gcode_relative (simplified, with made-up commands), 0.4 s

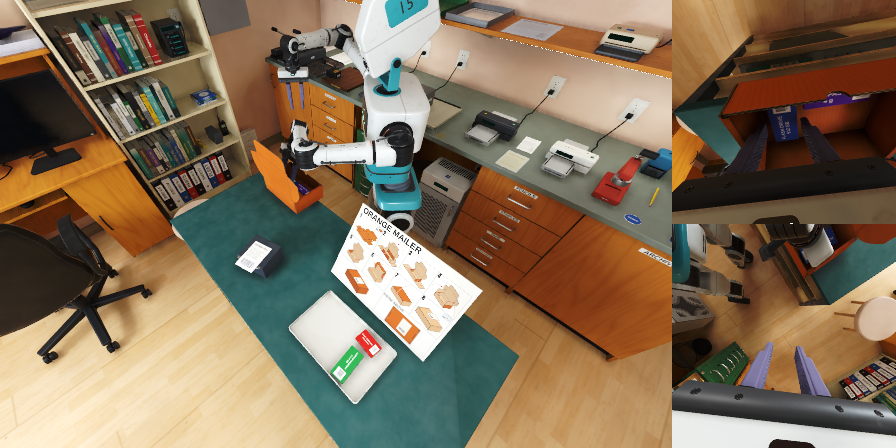R 439 -270 261, 0 0 -100, 100 0 0, 40. L 504 6 33, 34 30 -89, -66 75 0, 61. Base. Camera 259 1022 920, 1 -64 -77, -100 1 -2

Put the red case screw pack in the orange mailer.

T2 G91 G1 X-22.4 Y15.8 Z63.8
